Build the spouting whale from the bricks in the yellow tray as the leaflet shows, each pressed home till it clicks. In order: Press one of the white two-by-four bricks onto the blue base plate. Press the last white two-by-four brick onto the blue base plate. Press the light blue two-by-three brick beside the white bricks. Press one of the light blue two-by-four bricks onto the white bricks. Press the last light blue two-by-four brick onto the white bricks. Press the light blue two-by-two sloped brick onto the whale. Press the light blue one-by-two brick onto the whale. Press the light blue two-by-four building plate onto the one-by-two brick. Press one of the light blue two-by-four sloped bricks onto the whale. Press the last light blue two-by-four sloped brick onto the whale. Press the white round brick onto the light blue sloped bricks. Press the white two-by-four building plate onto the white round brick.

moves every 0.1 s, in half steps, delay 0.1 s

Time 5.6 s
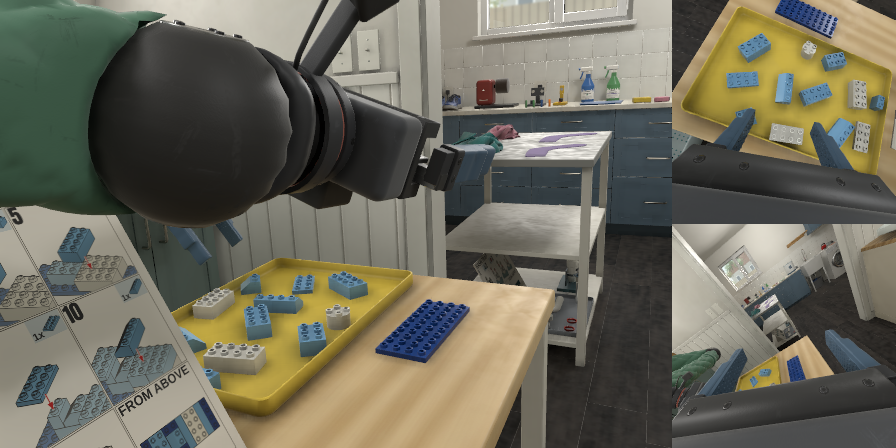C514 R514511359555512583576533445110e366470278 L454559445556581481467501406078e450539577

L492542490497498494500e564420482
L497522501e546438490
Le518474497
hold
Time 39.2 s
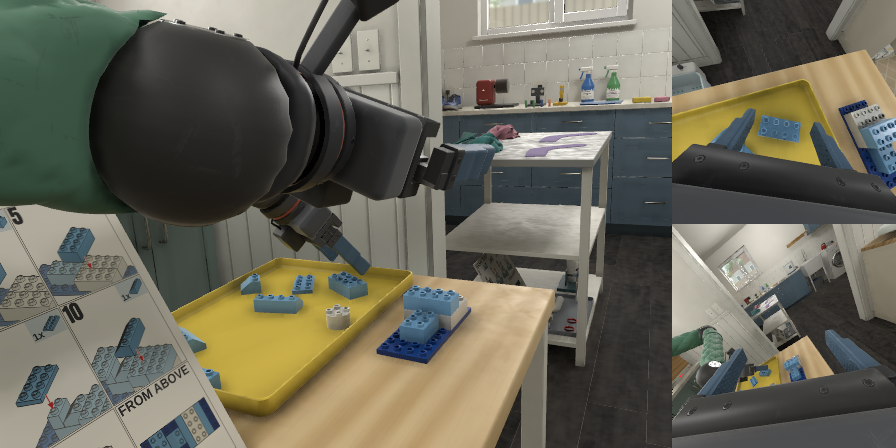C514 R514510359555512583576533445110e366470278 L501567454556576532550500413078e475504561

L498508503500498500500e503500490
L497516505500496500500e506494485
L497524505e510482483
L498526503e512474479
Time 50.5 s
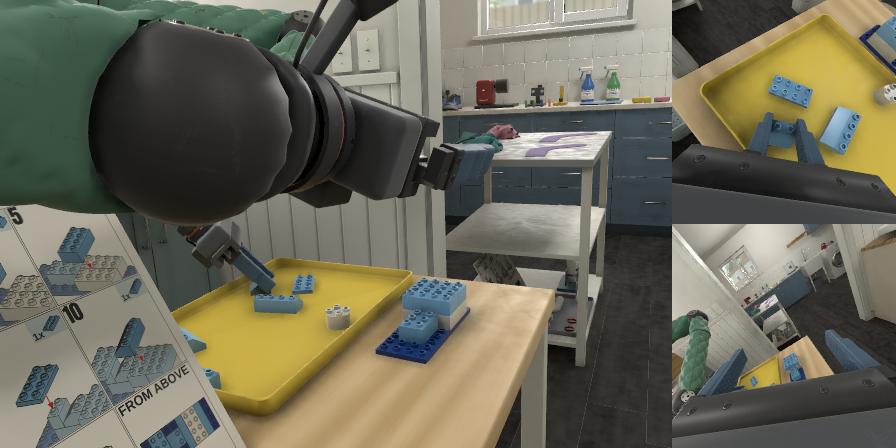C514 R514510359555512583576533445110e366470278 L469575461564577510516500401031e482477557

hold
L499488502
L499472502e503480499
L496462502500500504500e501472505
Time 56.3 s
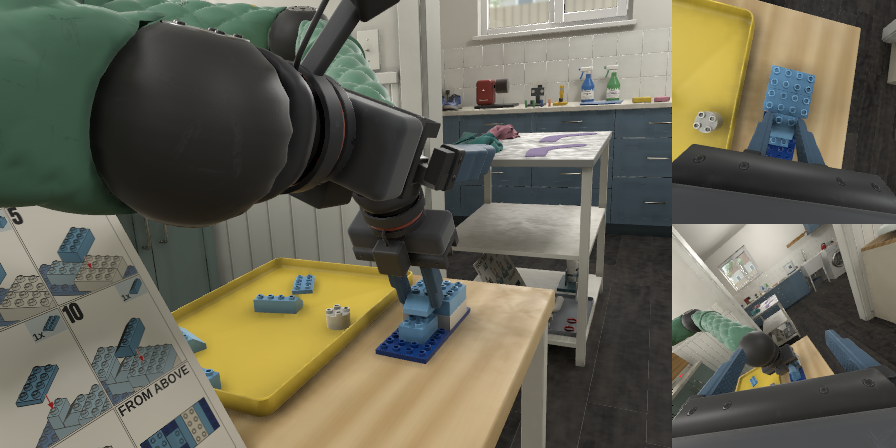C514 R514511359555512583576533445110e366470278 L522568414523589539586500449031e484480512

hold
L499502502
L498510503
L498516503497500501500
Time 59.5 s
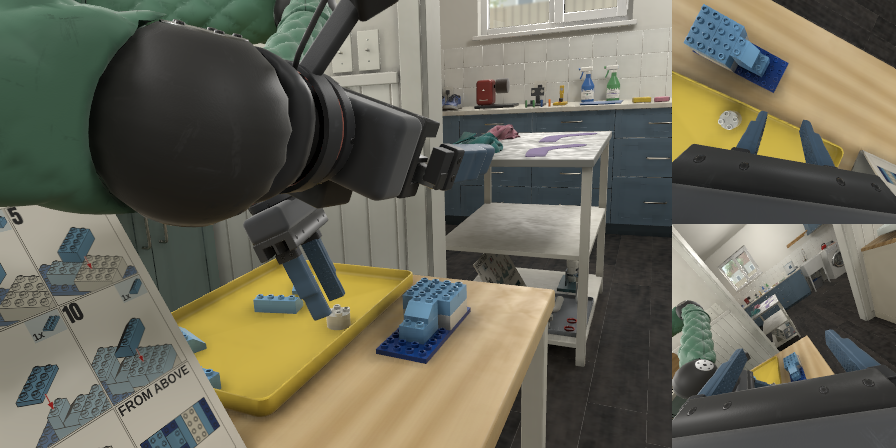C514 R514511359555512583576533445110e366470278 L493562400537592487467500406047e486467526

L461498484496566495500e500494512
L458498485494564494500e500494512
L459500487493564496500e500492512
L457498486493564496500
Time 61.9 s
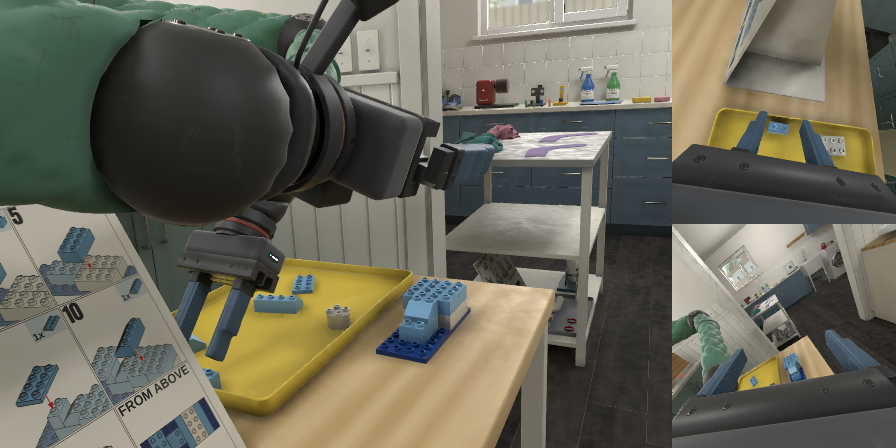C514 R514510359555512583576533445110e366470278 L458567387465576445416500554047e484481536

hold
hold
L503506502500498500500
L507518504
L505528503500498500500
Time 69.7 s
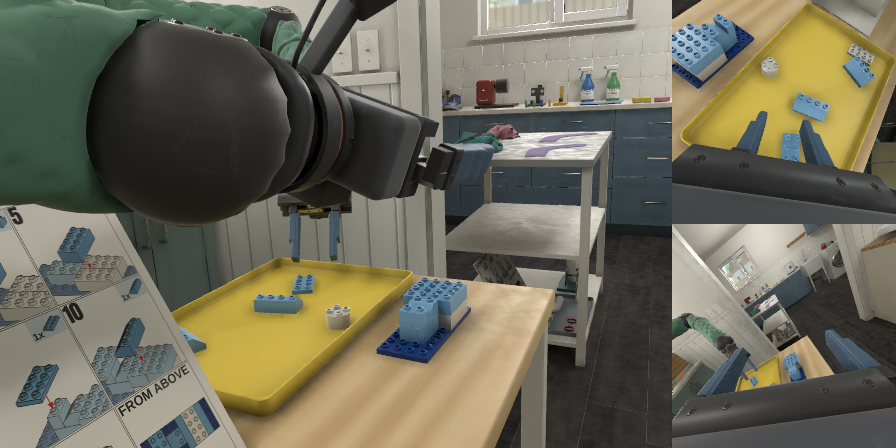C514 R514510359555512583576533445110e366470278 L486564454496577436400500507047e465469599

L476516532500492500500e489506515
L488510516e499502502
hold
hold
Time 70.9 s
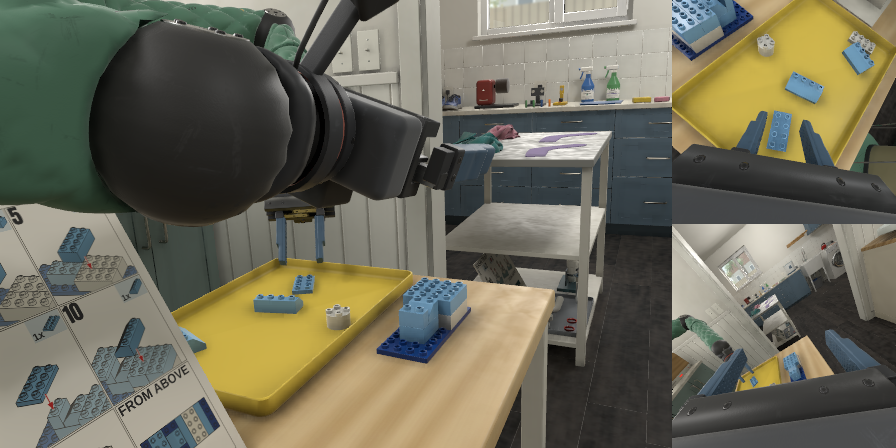C514 R514510359555512583576533445110e366470278 L482567460499577436400500502047e461469607

L498528503
L498534503
L496532502
L497520501
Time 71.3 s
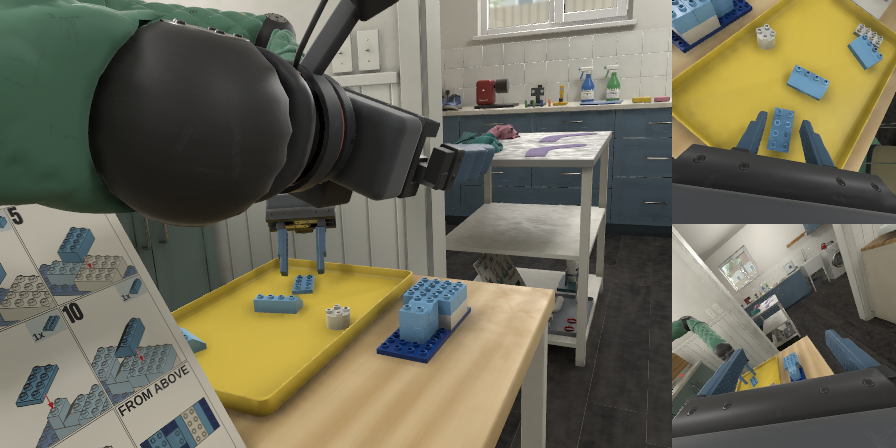C514 R514510359555512583576533445110e366470278 L482573460499577436400500502047e461472606

L499510502
L499504502500500500460
L497500501500500500460
L496498502500500500460
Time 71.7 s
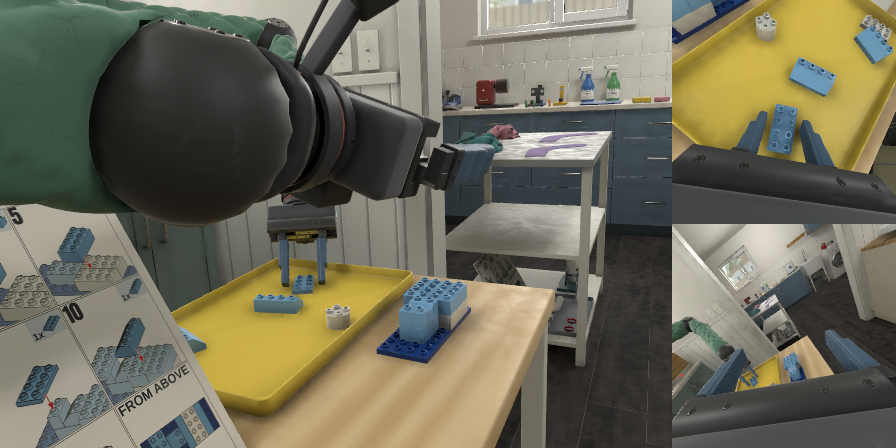C514 R514510359555512583576533445110e366470278 L482576460499577436400500502047e461474605

L496498502500500500460
L499498502500500500490
L499498502500500500490
L497494501501500498490
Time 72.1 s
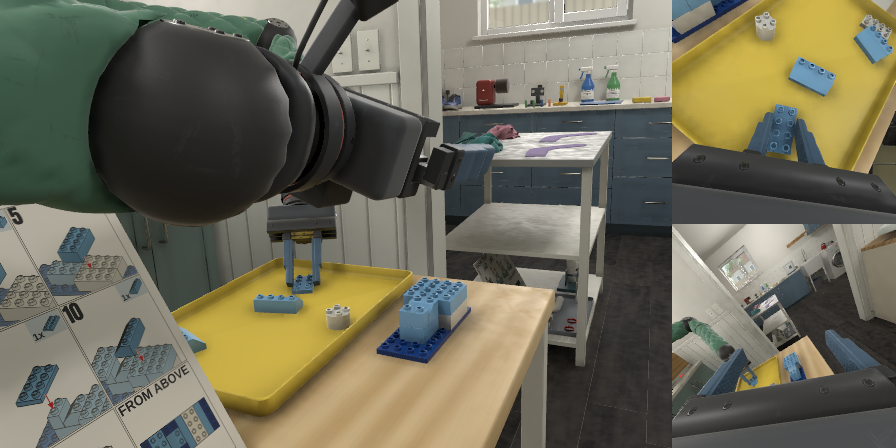C514 R514510359555512583576533445110e366470278 L482576460499577436400500502031e461474605

L497480501e507488492
L499462497500498500500e506482494
L511448481500494500500e513482482
L526442460500486500500e521492468
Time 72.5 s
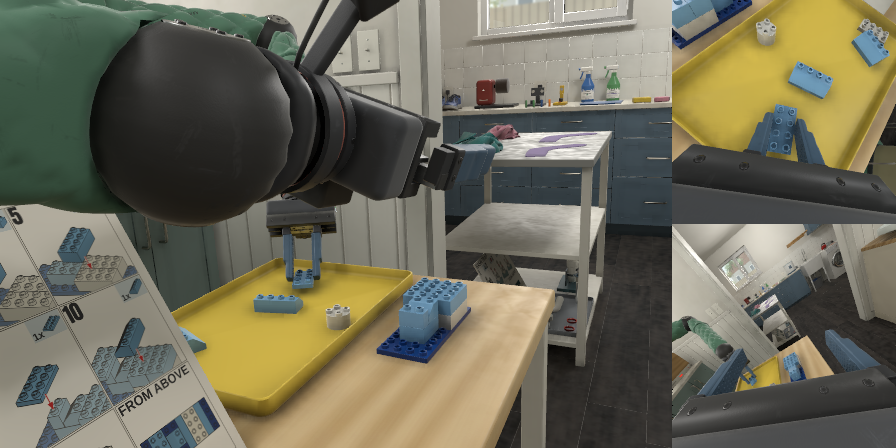C514 R514510359555512583576533445110e366470278 L482573460499577437400500501031e461472605

L541450434500472500500e528518456
L553460418500458500500
L560472410498448499500
L564476408498442499500
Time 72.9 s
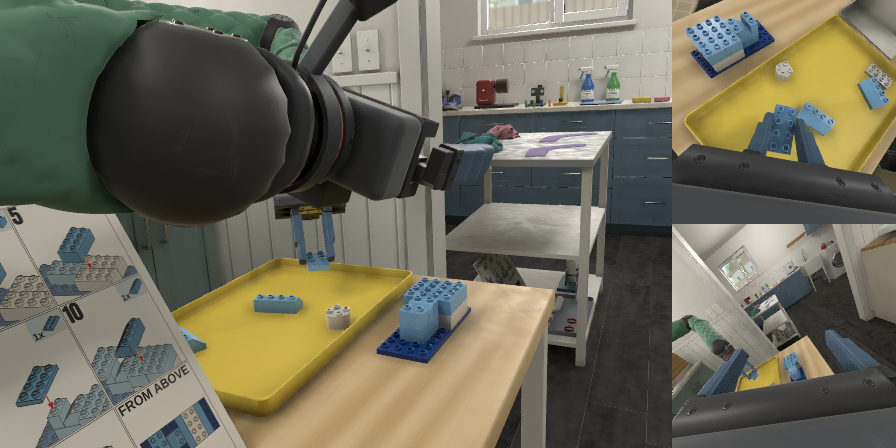C514 R514511359555512583576533444110e366470278 L490563447511578438402500483031e466474598

L564482408499438497500e537578398
L563486405499436497500e538572383
L563494409499438497500e536562372
L562500407499440497500e533556361
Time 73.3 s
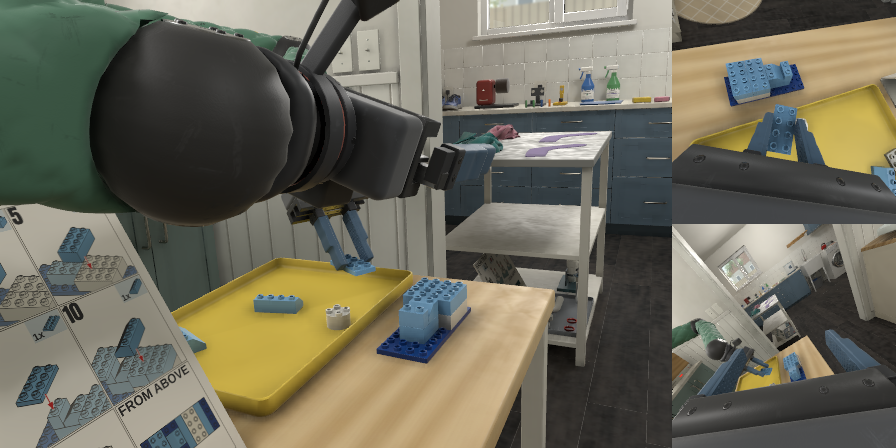C514 R514510359555512583576533445110e366470278 L504559427535578448418500443031e473488579

L556504417499450497500e525546371
L545510431499462497500e518536387
L532512454500474500500
L517516471500484500500
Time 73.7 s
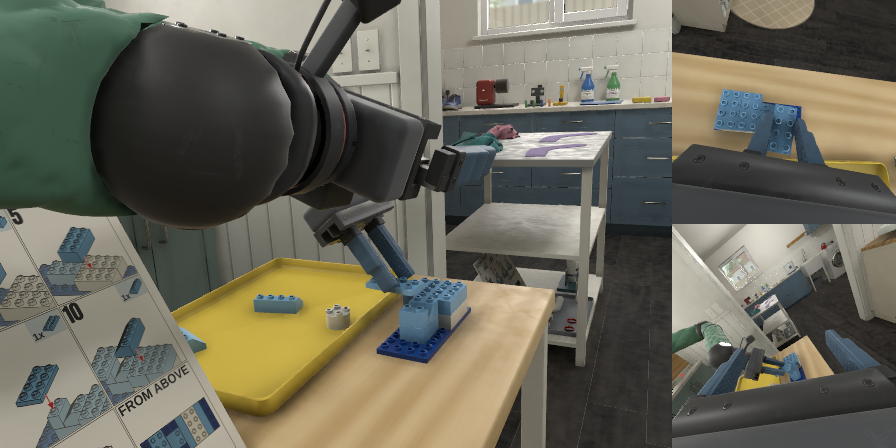C514 R514511359555512583576533445110e366470278 L516561410552577464443500418031e478497554

L507510488
hold
hold
L499498502
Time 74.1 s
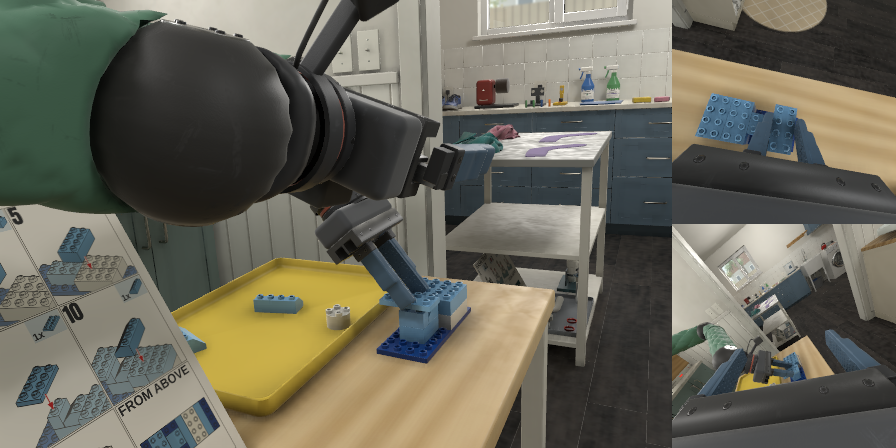C514 R514510359555512583576533445110e366470278 L519563405555577468449500414031e479499548

hold
hold
hold
hold
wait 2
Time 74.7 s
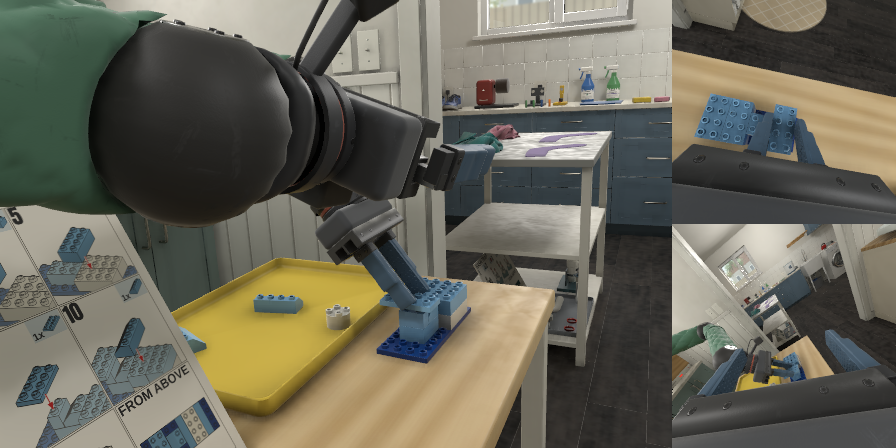C514 R514510359555512583576533445110e366470278 L519563405555577467449500414031e479499548

hold
L499500502
L499504502
L498504503
L498502503
L498502503
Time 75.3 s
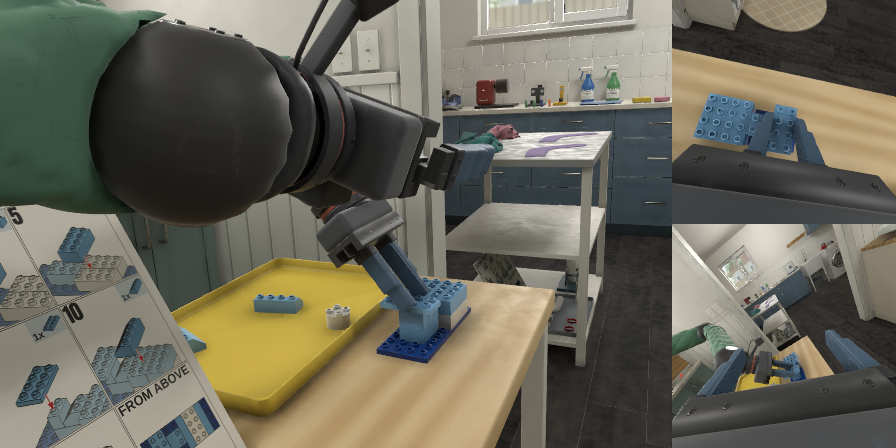C514 R514511359555512583576533445110e366470278 L519564405555577467449500414031e479500548

L497502501
L497506501
L499512502
L498514503501500503500
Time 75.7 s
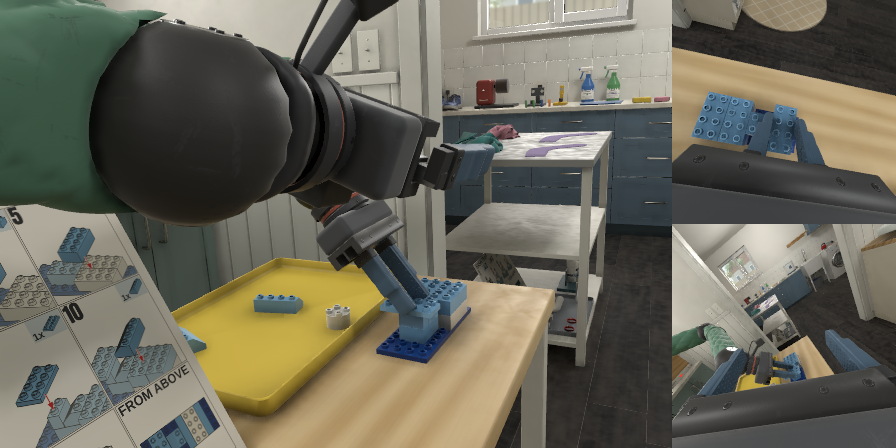C514 R514510359555512583576533445110e366470278 L519565405555577467449500414031e479501548

L498514503
hold
hold
hold
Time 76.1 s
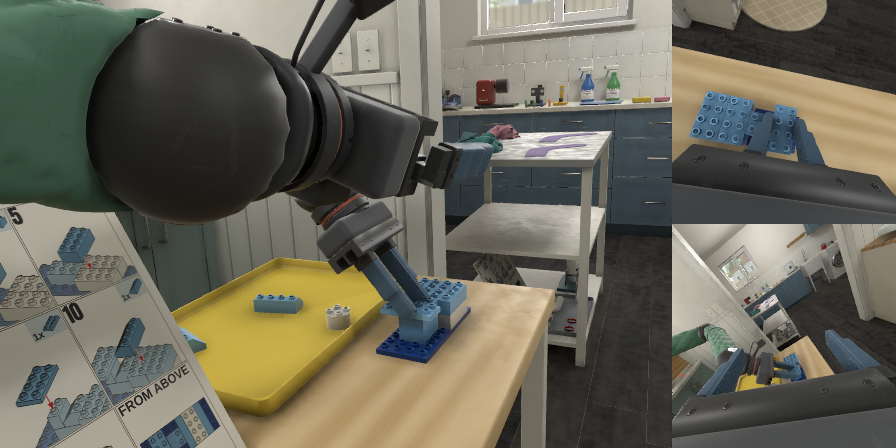C514 R514510359555512583576533445110e366470278 L519566405555577467449500414031e478501547

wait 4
L498506503
L498502503500500500513
L498500503
hold
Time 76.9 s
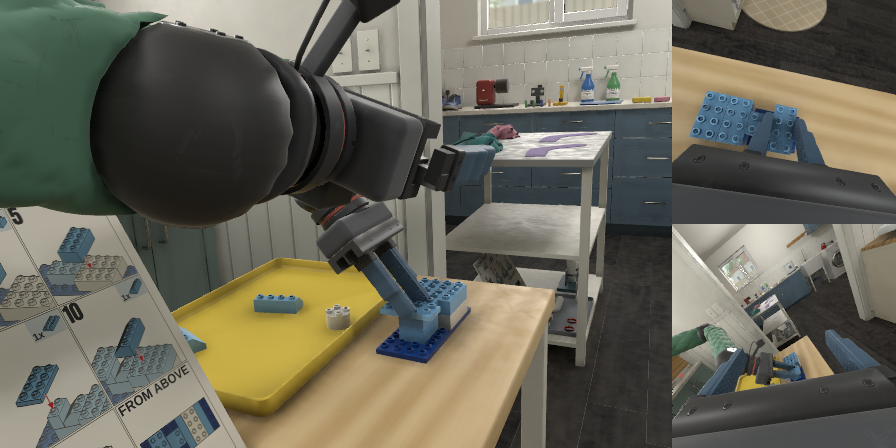C514 R514511359555512583576533445110e366470278 L519566405555577467449500414031e478502548

hold
L496494502
L492480502
L484466504500498500500
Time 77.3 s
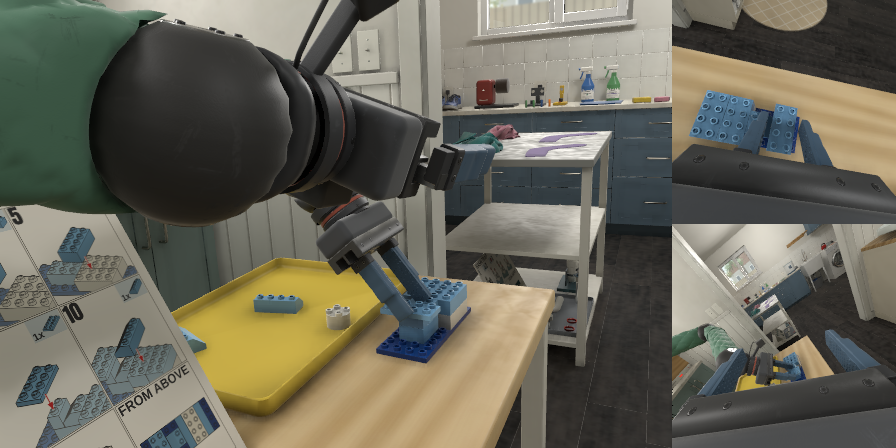C514 R514510359555512583576533444110e366470278 L519566406555577468449500414044e478502548

L454464508500490500500e502494492
L420472513500478500534e500506484
L392482518500460500500e495530465
L379492520500446500500e491550444
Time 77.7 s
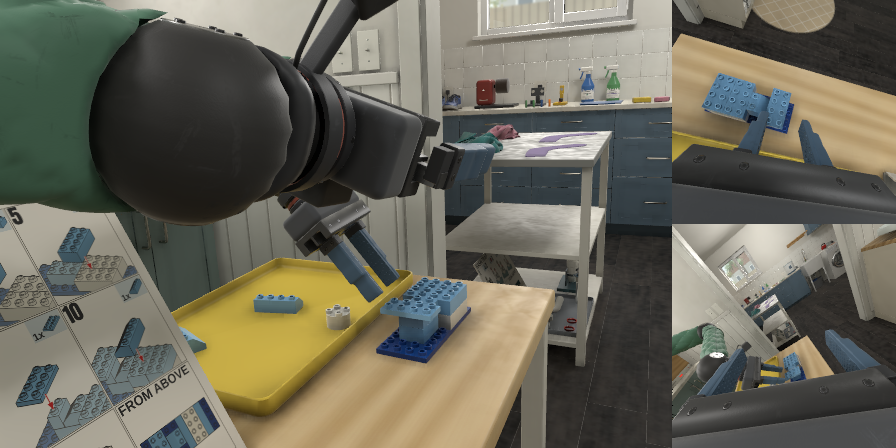C514 R514510359555512583576533445110e366469278 L508560407558577474458500409044e479500548

L377498520500438500500e496536424
L384502520500434500500e508496407
L384504520502432501500e515468393
L384506520502434501500e512462389
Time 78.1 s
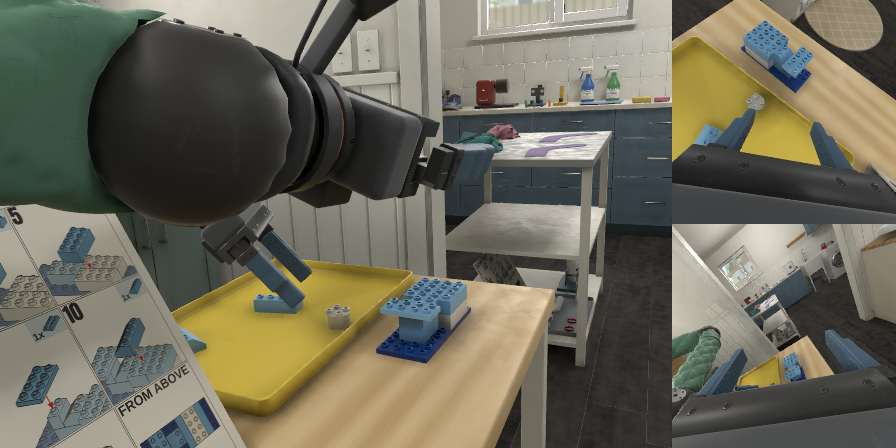C514 R514510359555512583576533445110e366470278 L483560411563577500502499400078e478505535

L385510523502436501500e505470394
L380512522502436501500e496482396
L386516521502444501500e494482404
L404518518502456501500e496470416
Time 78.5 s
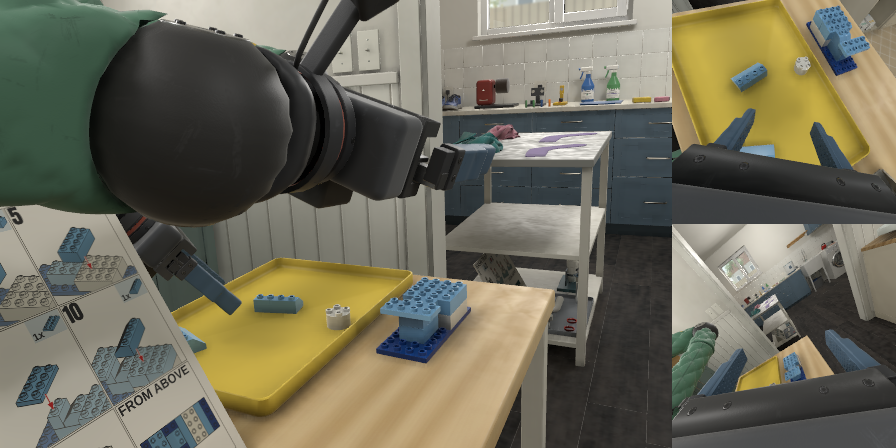C514 R514510359555512583576533445110e366470278 L459563415557578528545499410078e480499514

L429518514500470500500e497464433
L457516510500482500500e498468452
L478512506502490501500e499484474
hold
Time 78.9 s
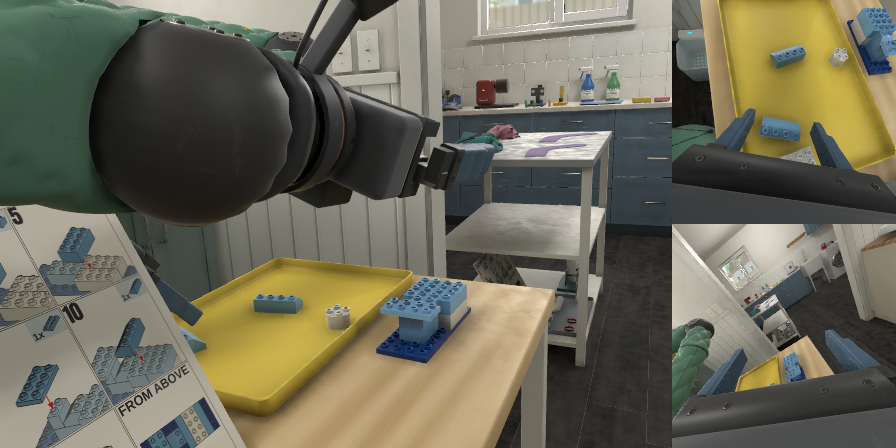C514 R514510359555512583576533445110e366469279 L447567417551577538561499420078e480492502

hold
hold
L497506501500498500500e499496490
L497518498500496500500e498490480
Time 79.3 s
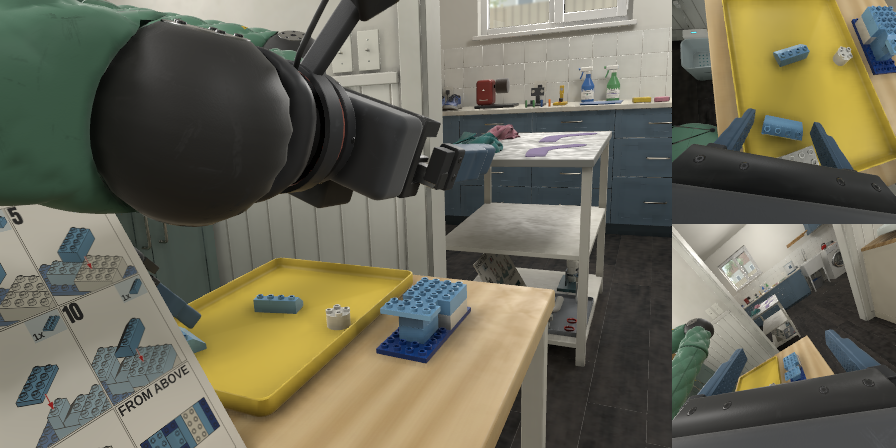C514 R514510359555512583576533445110e366470279 L446567417550577539561500421078e480491500

L497526498e499478474
L497528501e500470472
L499522502e499472474
L499516502e499480481
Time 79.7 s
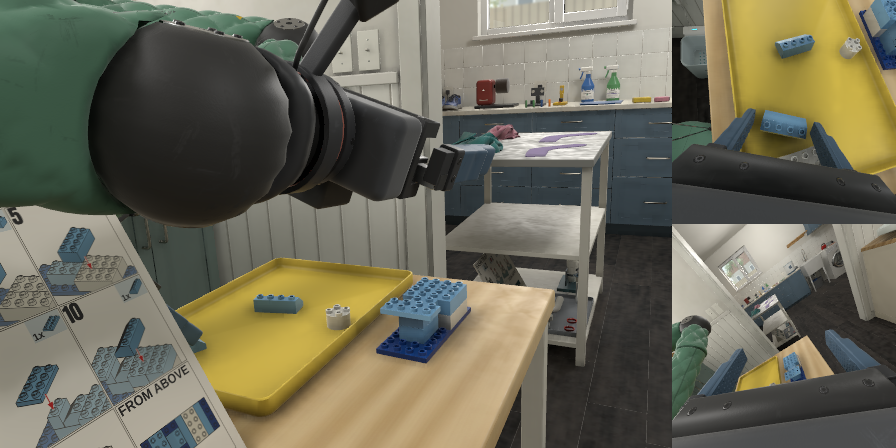C514 R514511359555512583576533445110e366470278 L446573417550577540563500422078e479487496

L499510502e498492487
L498504503500500500460e499500495
L498498503498500499460e499500497
L499498502498500499460
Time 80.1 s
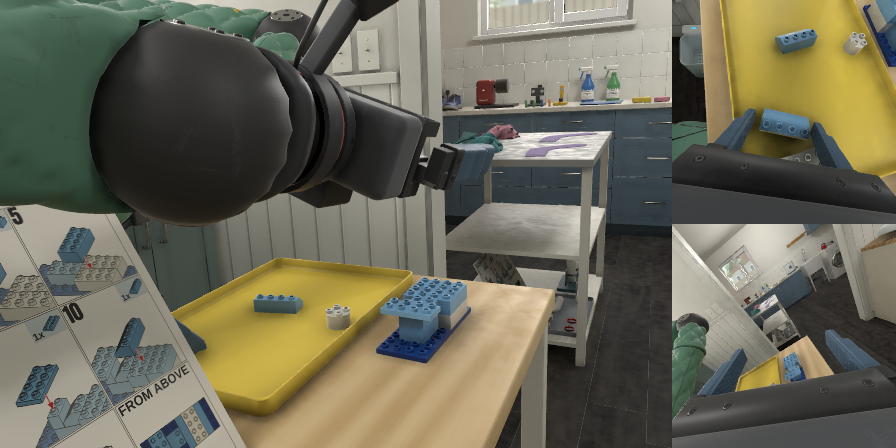C514 R514510359555512583576533445110e366469278 L446575417550577540563500422074e479484493

L497498501500500500460
L497494501499500502490
L499478502499500502490
L505460503500502500490
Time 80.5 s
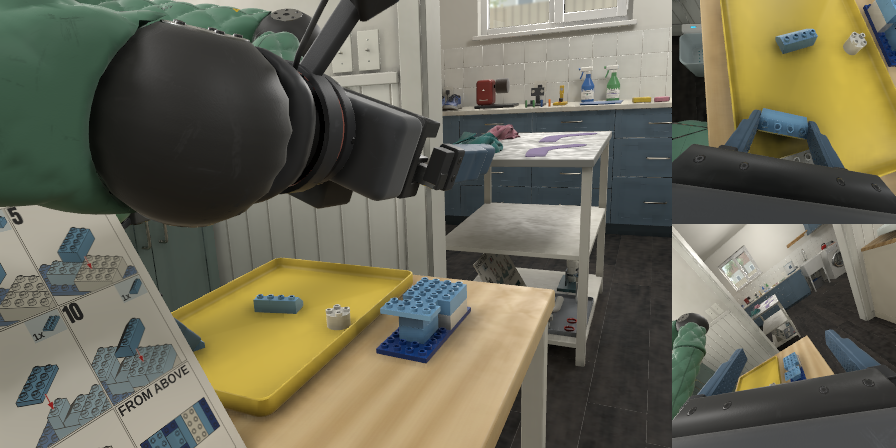C514 R514511359555512583576533445110e366470278 L446575417549578540563500422063e479484494

L526446504499514502500
L551446504497528505500
L569454506495546509500
L576464505493558512500
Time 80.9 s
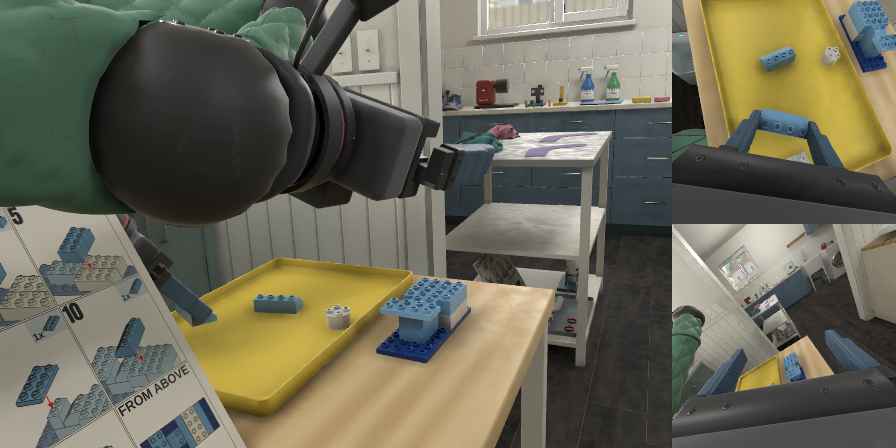C514 R514510359555512583576533445110e366470278 L453565417552579532552500414063e482475499

L574474504495566513500e517430586
L568480503496568511500e511436583
Re513508505 L563484500498568508500e504448579
L558486499498566508500e502456575
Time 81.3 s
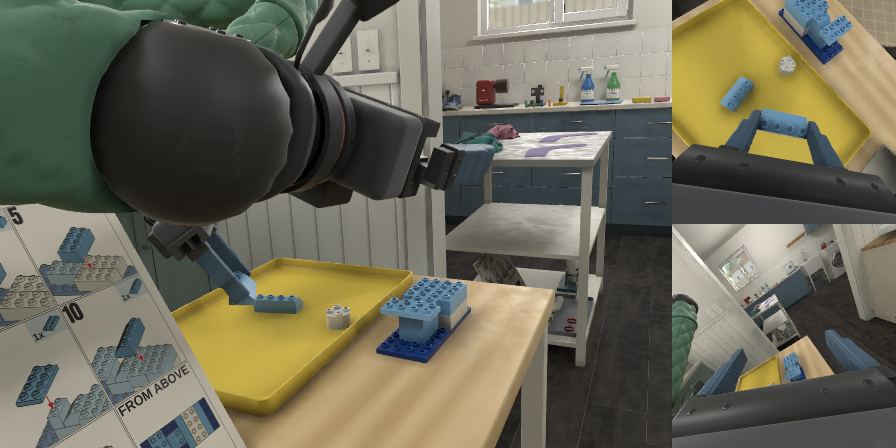C514 R514510359555512583576533445110e366469279 L469560417554584504506500400063e485459516

L556492500500566507500e500462572
L556486500501568505500e497458568
L552492503500566504500e495468560
L555492502499568502500e494468554
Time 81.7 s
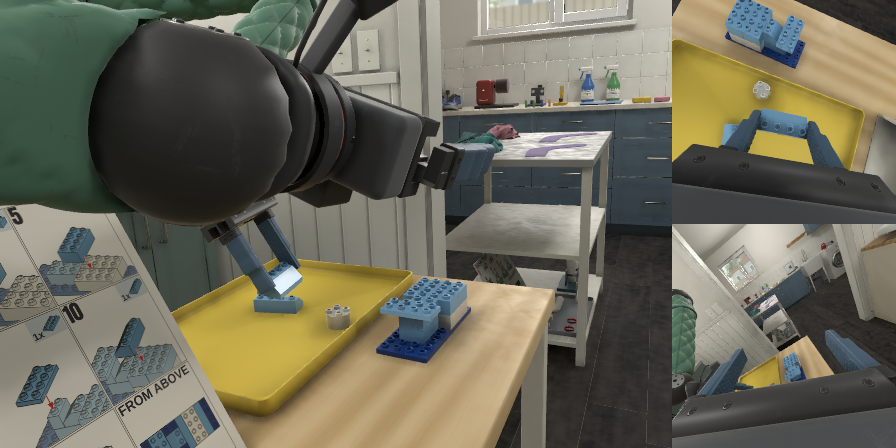C514 R514510359555512583576533444110e366470278 L481558417546587480459501409063e485449532

L554492504499568502500e492464542
L552492503500566500500e492460530
L550494502498566499500e491452511
L549496503498566499500e490440489
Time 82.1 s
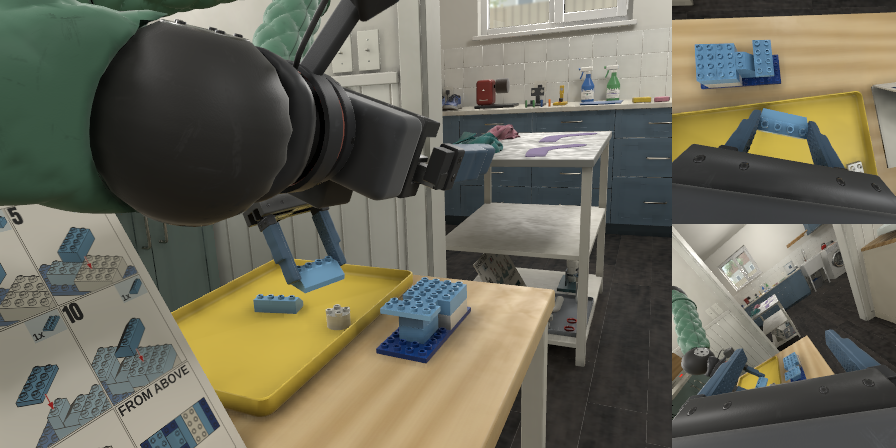C514 R514510359555512583576533444110e366470278 L492557417531587461421501439063e484440542

L537494503496552500500e490442473
L526494504496536500500e492452463
L519496504498528499500e493454449
L519496504498526499500e494464450
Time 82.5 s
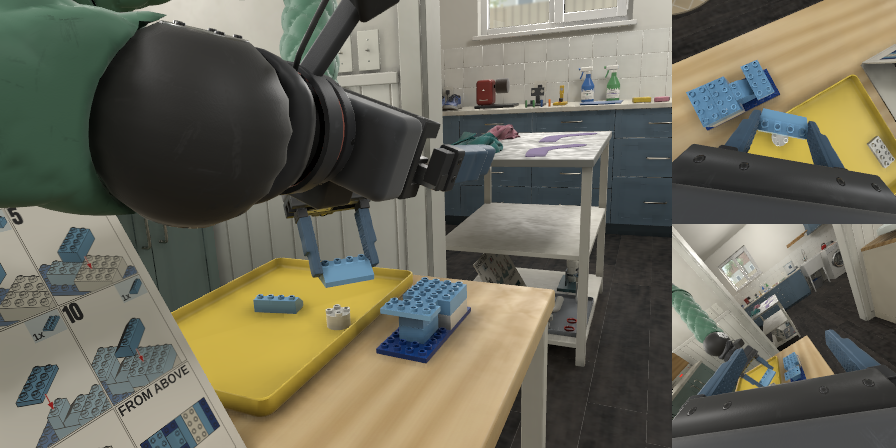C514 R514511359555512583576533445110e366470278 L500557417516586451405500469063e481428541

L521496503497526498500e501500482
L521498503497528498500e513562533
L521498503496530500500e520618577
L524498507495530501500e517636586
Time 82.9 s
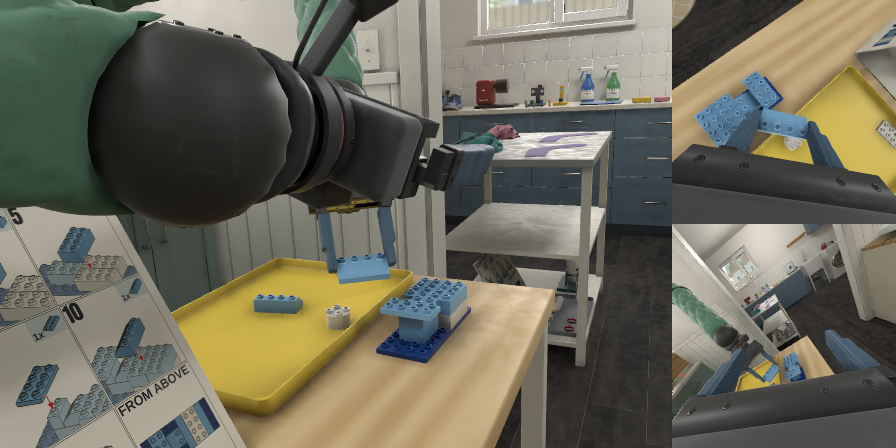C514 R514510359555512583576533445110e366470278 L505557417507585448401500488063e481426540

L525498508493532500500
L530498504493536500500
L539500504493544500500
L548502505490550501500
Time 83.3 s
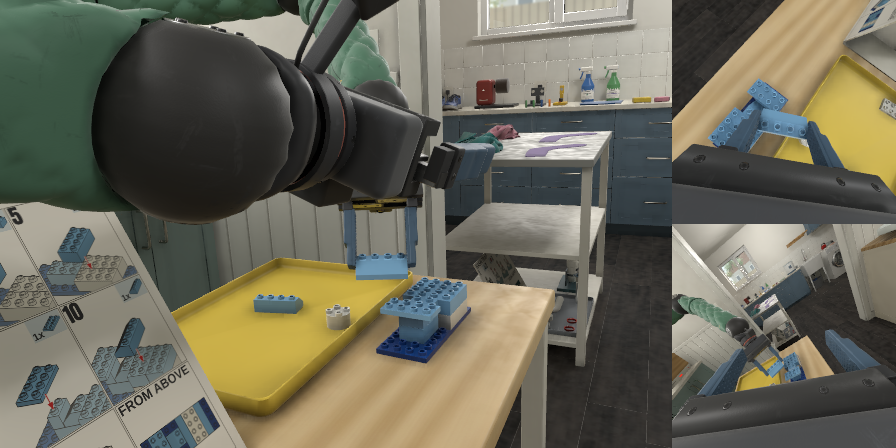C514 R514510359555512583576533444110e366470278 L512557418492583444401499513063e483450556

L554504506489550503500e498634492
L553508508489544503500
L540512507492534502500
L525512505493522500500
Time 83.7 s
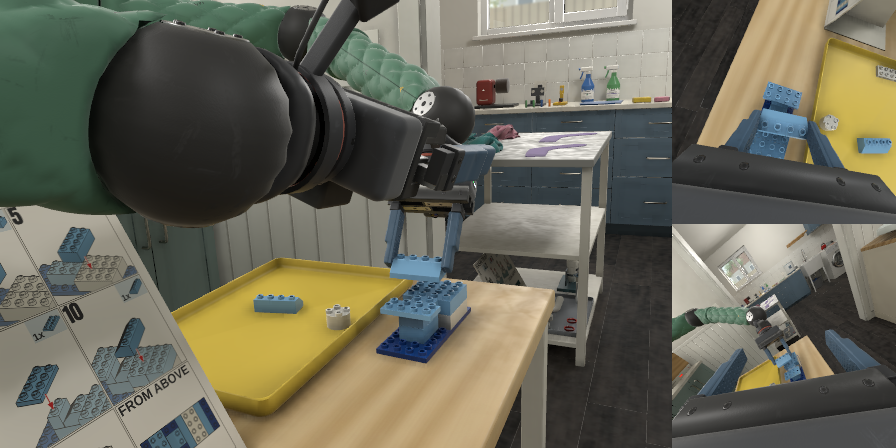C514 R514511359555512583576533444110e365470278 L523559419472578445411499545063e482474558

L510506503
L501500503498504499500
L497496501
hold
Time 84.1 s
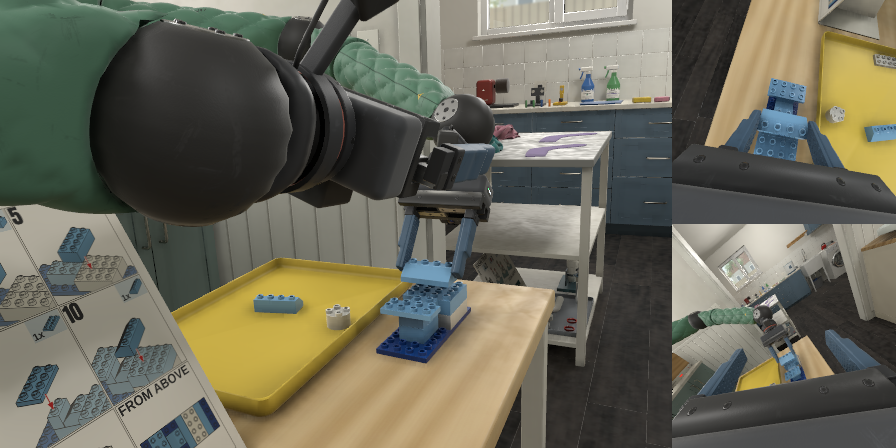C514 R514510359555512583576533445110e365470278 L525560419467577445414500552063e482480555

hold
hold
hold
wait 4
L500506504
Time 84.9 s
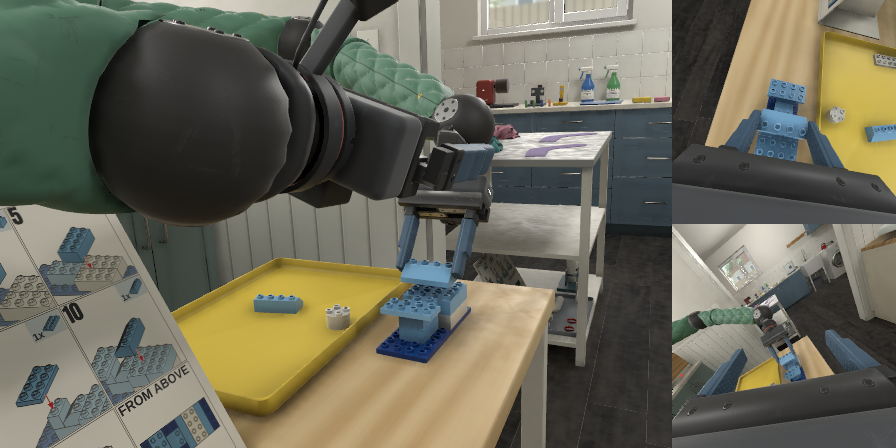C514 R514510359555512583576533445110e365470278 L525560419467577445414500552063e482480555

L500514507
L501512505500498500500
L500504504
L499500502
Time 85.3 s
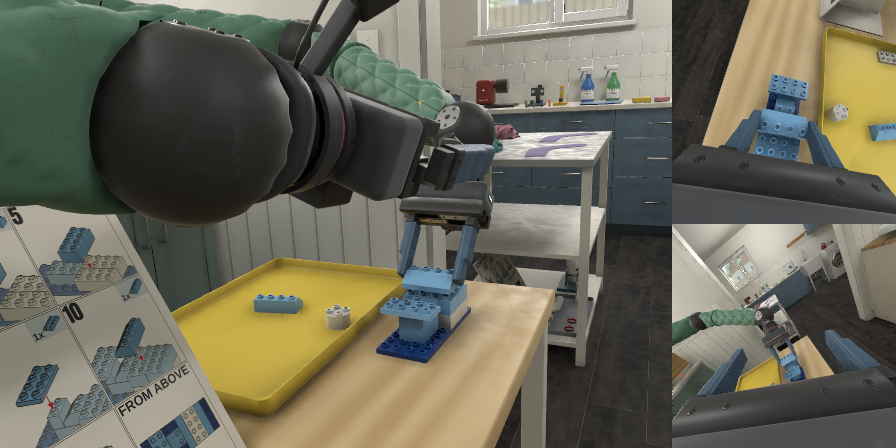C514 R514511359555512583576533445110e365470278 L525563420468577445414500551063e482481555

L498500503
L499500502
L499504502
L497512501503500499500
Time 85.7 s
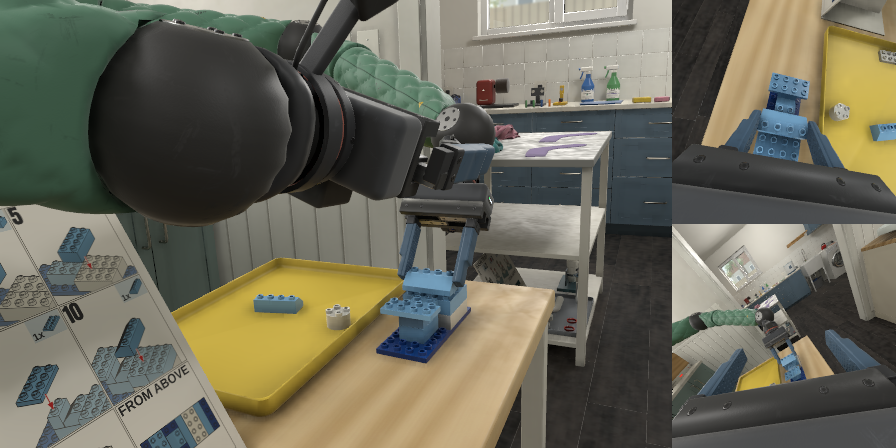C514 R514510359555512583576533445110e365470278 L526564420468577445414500551063e482481555

L498522503504500498500
L496532502504500498500
L498540503506500497500
L496536502
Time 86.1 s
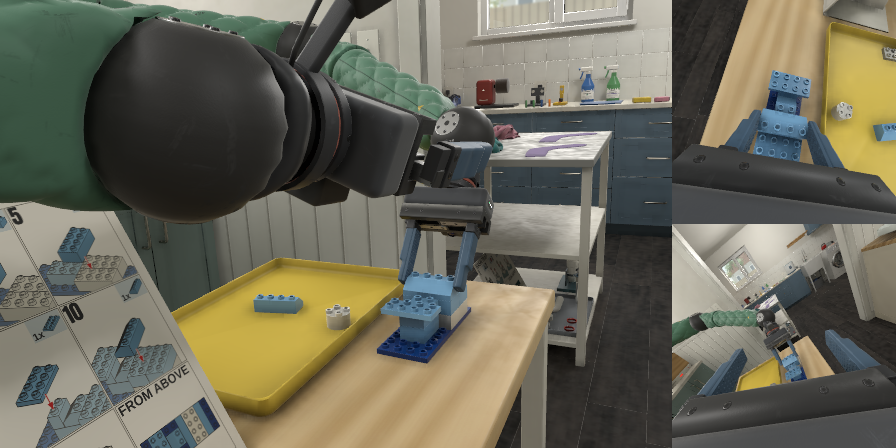C514 R513510359555512583576533445110e366470278 L526565420468578446414501551063e482482554

hold
hold
hold
L498518503500500500500
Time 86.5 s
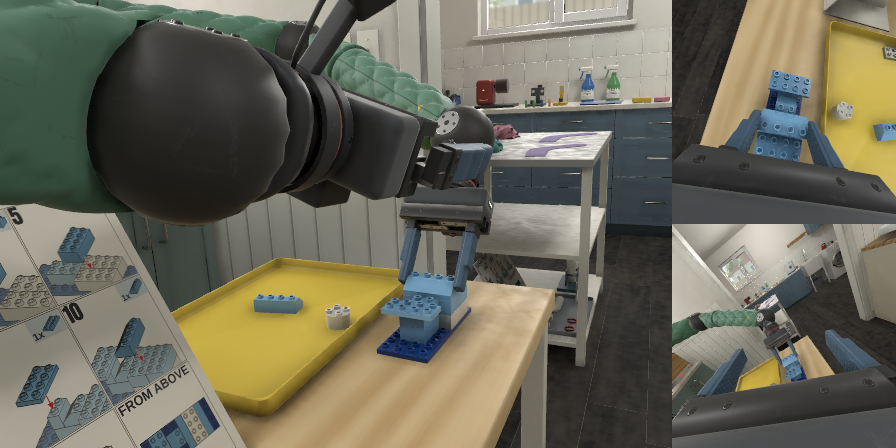C514 R514510359555512583576533445110e367470279 L526565420469578446414500551063e482483553

L498504503499500502513
L498500503499500502500
L496500502
hold
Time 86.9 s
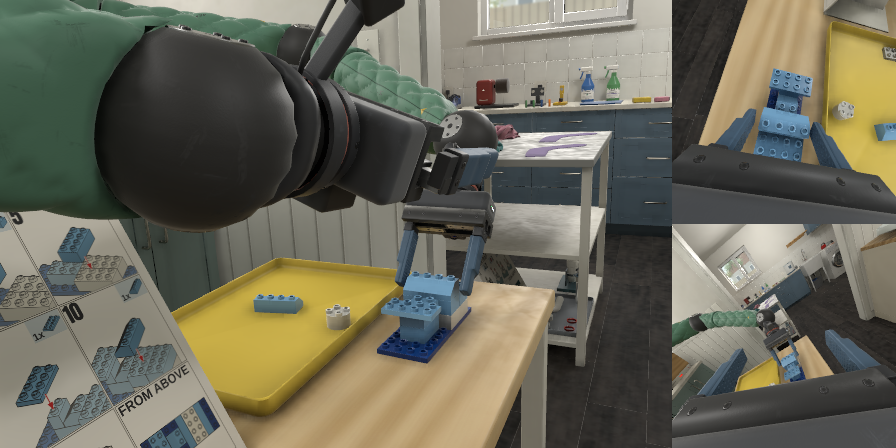C514 R515511359555512583576533445110e366470279 L526566420467577445414499551076e482484554

L494486503
L494474503
L492462505
L470456512500498500500e500474516
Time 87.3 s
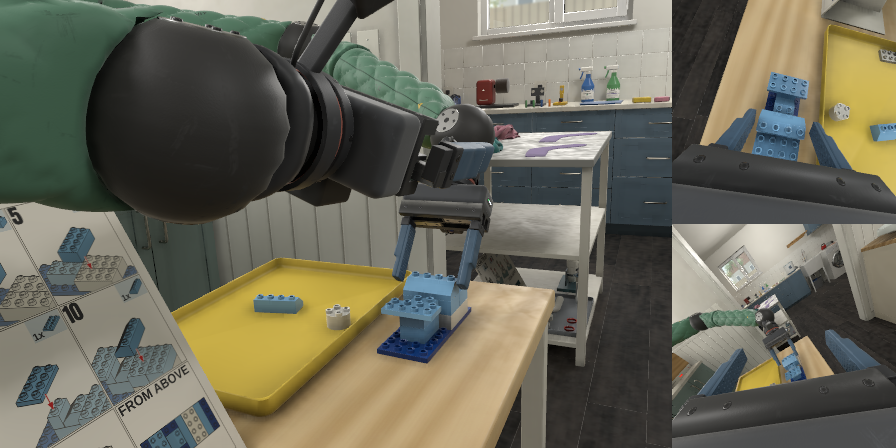C514 R514510359555512583576533444110e365470278 L525563420468577445414500551076e482482555

L440460523500496500503
L410470535500490500500
L391484543498486499500
L379498547499482502500e480474569
